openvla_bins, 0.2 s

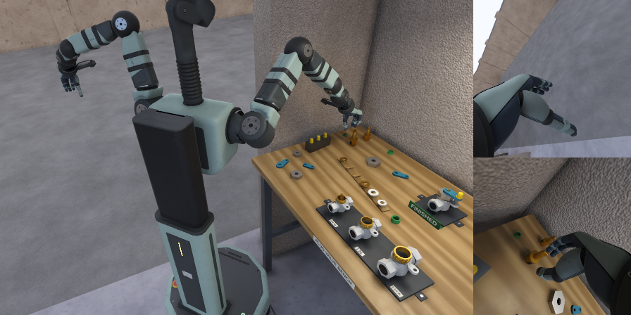R 494 -137 1341, 9 80 59, 87 -36 34, 33, tips 13 16 105, 20 60 105, 5 61 105, -8 34 55. L -684 -282 1315, 4 80 59, 70 40 -59, 81, tips 13 10 103, 18 -89 104, 3 -89 105, -11 -90 102. Base. Camera 810, -7 -81 -58

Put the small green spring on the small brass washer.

142 116 161 121 89 101 88 128 129 128 128 128 128 128 126 128 128 128 128 128 128 128 128 128 128 255 128 128 128 128 128 128 128 128 128 128 128 128 128 128 128
